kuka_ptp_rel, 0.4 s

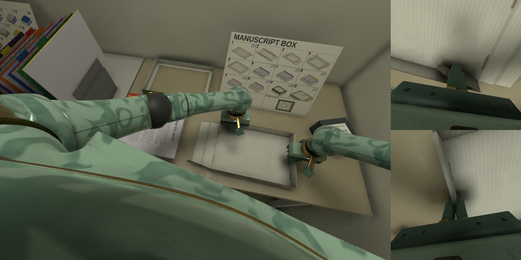R joints 73 35 -122 80 91 -53 58, 426 -255 820, 1 -1 -100, -19 98 -1, 6. L joints 47 1 -67 51 69 -83 81, 467 8 823, 2 -12 -99, -20 97 -12, 0. Torso joints 460. Base. Camera 89 25 1477, 41 18 -89, 41 -91 0

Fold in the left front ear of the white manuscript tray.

R: PTP_REL {A1 -0.07, A2 -0.01, A3 0.03, A4 -0.16, A5 0.10, A6 0.06, A7 -0.21}
R: GRIP(0.0)
L: PTP_REL {A1 -2.88, A2 11.67, A3 -1.61, A4 26.62, A5 4.43, A6 -12.50, A7 16.60}
L: GRIP(0.2)
